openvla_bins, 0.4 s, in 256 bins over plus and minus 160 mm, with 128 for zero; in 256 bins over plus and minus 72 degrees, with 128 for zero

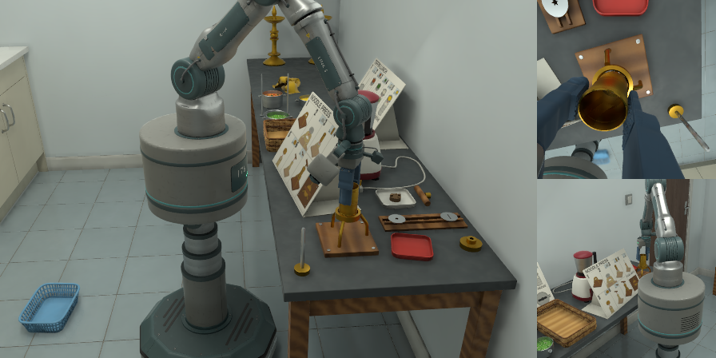R 209 55 1387, 0 89 45, -45 40 -80, 51. Base. Camera 825, -1 -89 -45

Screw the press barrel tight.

128 128 127 128 124 126 177 128 128 128
